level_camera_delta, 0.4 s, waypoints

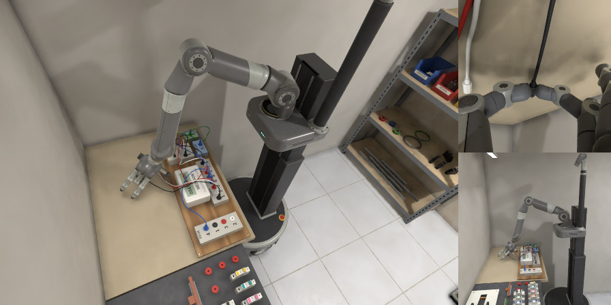R -320 1062 690, -49 87 0, -29 -16 -94, 4, tips 0 -17 158, 30 98 175, 0 11 161, -30 96 176. Base. Camera 1952, 8 76 64, 99 -11 0

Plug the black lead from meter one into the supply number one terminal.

R501498500500500500496t500505497i500497501m500493497r500498501 B500500500
